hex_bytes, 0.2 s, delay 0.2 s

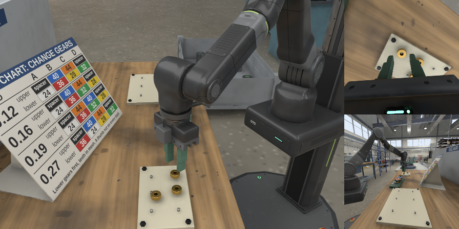R 10 467 572, 0 100 0, 62 0 -79, 34. Camera 529, 0 50 86, 100 0 0

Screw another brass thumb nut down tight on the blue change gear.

7FA7FE8E6800800800B07
